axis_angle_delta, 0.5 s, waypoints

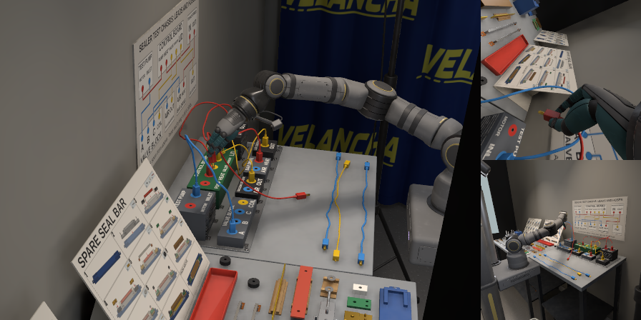R 668 173 234, 47 7 -88, 32 91 25, 3, tips 13 28 104, 13 49 105, 5 38 53. Base. Camera 342 1654 969, 15 -88 -44, -98 -19 3

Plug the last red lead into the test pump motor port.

position: 3.9 0.8 -6.7; rotation: -0.59 -0.59 0.56 23.1; gripper: 0.0; thumb: 0.3 2.2 -0.9; index: 0.4 -2.2 -1.0; middle: 0.0 0.0 0.0
base: 0.0 0.0 0.0
